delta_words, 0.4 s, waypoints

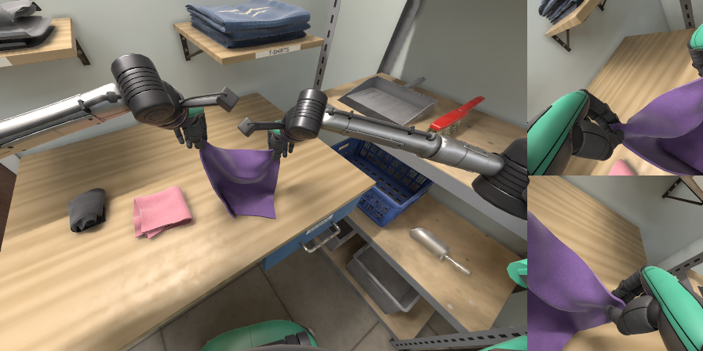R 40 368 406, -1 100 4, -21 -4 98, 0, tips 19 45 122, 21 58 127, 4 51 123, -13 48 122, -28 50 109. L -140 305 370, 0 100 8, 7 8 -99, 0, tips 17 -45 121, 19 -61 126, 5 -50 122, -13 -50 122, -28 -52 110. Base. Head -12 42. Camera 1318, 2 74 67, 100 -2 0

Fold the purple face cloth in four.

R right 16 up 72 away 2 ccw 4t500525486i499477490m501495497r500500500l500500500 L right 8 up 37 near 12 tipnear 1 cw 1t502476487i500522491m500503499r500500500l500500500 B500500500 E499500
